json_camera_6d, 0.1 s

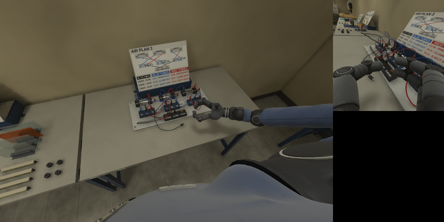R 175 -13 881, -91 -12 40, 31 -83 47, 24, tips 0 -24 159, 15 22 160, -15 23 160. Base. Head -16 53. Camera 830, -1 -60 -80
{"arm": {"position": [0.175, -0.013, 0.881], "rotation": [-0.274, -0.548, -0.790, 0.312, -0.828, 0.466], "gripper": 0.024, "thumb": [0.000, -0.024, 0.159], "index": [0.015, 0.022, 0.160], "middle": [-0.015, 0.023, 0.160]}, "base": [0.000, 0.000, 0.000], "head": [-0.287, 0.929]}

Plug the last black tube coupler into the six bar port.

{"arm": {"position": [0.153, -0.015, 0.853], "rotation": [-0.534, -0.400, -0.745, 0.226, -0.917, 0.329], "gripper": 0.024, "thumb": [0.000, -0.024, 0.159], "index": [0.015, 0.023, 0.160], "middle": [-0.015, 0.023, 0.160]}, "base": [0.000, 0.000, 0.000], "head": [-0.286, 0.929]}
